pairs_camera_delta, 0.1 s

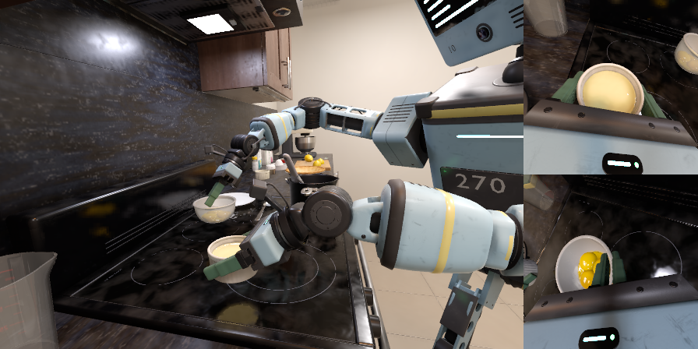R -154 80 731, -49 82 -29, -42 7 91, 7. L -66 150 459, -81 46 37, 31 -20 93, 89. Camera 304, -5 -98 -19

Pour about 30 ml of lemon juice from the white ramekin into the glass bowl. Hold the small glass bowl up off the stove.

R: position x=+6 y=-21 z=-29 rotation rx=-0.9 ry=-7.1 rz=-1.5 grip=-7 | L: position x=+17 y=-30 z=-15 rotation rx=+0.2 ry=+4.0 rz=+0.8 grip=-10
